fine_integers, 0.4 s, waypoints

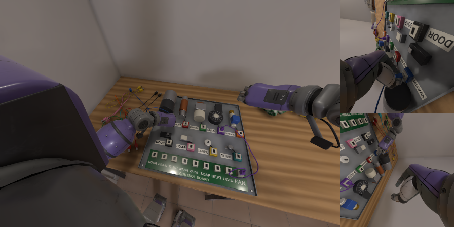R 473 -73 1122, 74 11 -67, -16 99 -1, 13, tips 15 27 124, 15 67 125, 6 44 74, -10 40 66. L 415 211 887, 68 26 -69, -29 95 8, 3, tips 15 -34 124, 16 -58 126, 7 -45 63, -10 -43 56. Base. Head 28 52. Camera 96 35 1405, 54 29 -79, 47 -88 0
47279,-7328,112158,-1897,22963,639,1325,1543,2686,12419,1547,6669,12504,637,4353,7419,-997,4011,6586,41497,21139,88731,-3122,23192,2380,301,1469,-3353,12367,1590,-5844,12553,653,-4464,6273,-1032,-4303,5583,0,0,0,4874,9115

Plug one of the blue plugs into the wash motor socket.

47244,-7341,112197,-1894,22955,643,1319,1513,2678,12434,1471,6662,12506,627,4298,7360,-999,4040,6601,41513,21141,88723,-3120,23187,2394,761,1426,-3065,12386,1615,-6167,12554,643,-4446,6351,-984,-4306,5588,1,-18,-3,4866,9111
